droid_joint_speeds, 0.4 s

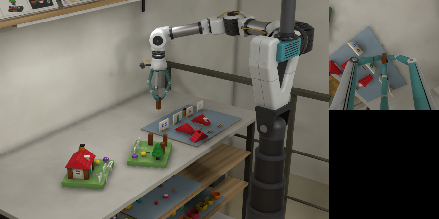R joints 91 19 -104 57 -83 78 -85, 661 -62 124, 1 0 -100, 53 -85 0, 17, tips 0 -16 200, 13 7 200, -13 8 199. Torso joints 406. Base. Camera -922 1677 1001, 62 -69 -37, -75 -66 0

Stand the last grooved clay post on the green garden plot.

[0.09, -0.23, 0.03, 0.38, 0.00, 0.05, 1.14, 0.99, 0.000, 0.000, 0.000, 0.000, 0.000, 0.000, 0.000, 0.000, 0.000, 0.000, 0.000, 0.000, 0.000]
